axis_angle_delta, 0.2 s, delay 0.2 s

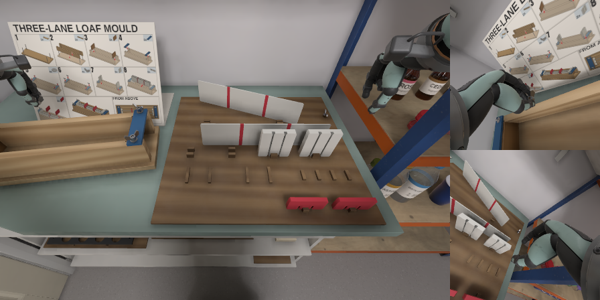R 466 -260 252, 0 0 -100, 98 -18 0, 18, tips 13 18 105, 13 61 105, 6 36 62. L 585 477 164, 0 0 -100, -88 -47 0, 5, tips 13 -30 104, 20 -48 106, 6 -47 105. Base. Head 0 40. Camera 163 1 469, 65 0 -76, 0 -100 0

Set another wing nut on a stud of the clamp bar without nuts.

right position: 0.0 0.0 0.0; gripper: 1.8; thumb: 0.0 0.0 0.0; index: 0.0 0.0 0.0; middle: 0.0 0.0 0.0
left position: -1.5 12.5 -0.1; rotation: 0.02 -0.01 -1.00 8.9; gripper: 0.0; thumb: 0.2 -1.6 -0.7; index: -0.2 1.1 -0.4; middle: -0.1 0.7 -0.3
base: 0.0 0.0 0.0
head: -0.1 0.0
